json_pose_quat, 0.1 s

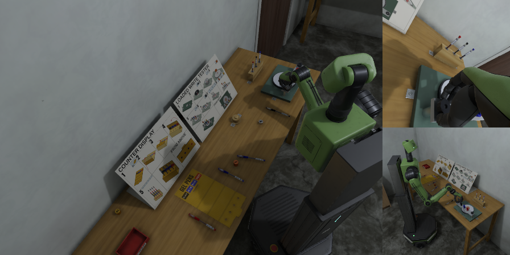R 541 -240 92, 1 -23 -97, 100 4 0, 29, tips 15 25 124, 24 68 125, 6 69 125, -10 40 66. Base. Camera -311 624 1294, 58 -17 -80, -42 -90 -11
{"arm": {"position": [0.541, -0.240, 0.092], "rotation": [0.086, 0.687, 0.717, -0.081], "gripper": 0.029, "thumb": [0.015, 0.025, 0.124], "index": [0.024, 0.068, 0.125], "middle": [0.006, 0.069, 0.125], "ring": [-0.010, 0.040, 0.066]}, "base": [0.000, 0.000, 0.000]}

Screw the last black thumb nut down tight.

{"arm": {"gripper": 0.020, "thumb": [0.015, 0.029, 0.124], "index": [0.024, 0.065, 0.125], "middle": [0.006, 0.064, 0.125], "ring": [-0.010, 0.041, 0.067]}}
